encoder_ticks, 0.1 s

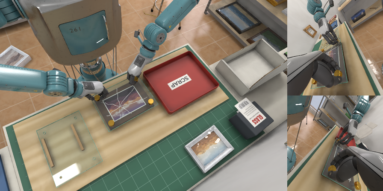R joints 124 37 -135 121 107 -19 -17, 401 -89 64, 0 -1 -100, 16 99 -1, 17, tips 16 30 124, 24 62 124, 6 62 125. L joints 118 45 -127 128 69 -29 27, 398 100 64, 0 1 -100, -42 91 1, 17, tips 13 -29 124, 24 -61 126, 6 -62 125. Torso joints 287. Base. Camera 770 -130 768, -35 28 -89, 51 86 6
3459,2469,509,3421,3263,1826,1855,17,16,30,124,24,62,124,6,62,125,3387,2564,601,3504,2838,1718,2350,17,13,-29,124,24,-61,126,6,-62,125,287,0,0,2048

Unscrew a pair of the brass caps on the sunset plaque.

3289,2524,721,3334,3386,1603,1527,2,16,47,119,23,56,123,6,55,122,3317,2580,680,3566,2624,1558,2681,2,18,-47,119,22,-51,123,6,-58,123,288,0,0,2048
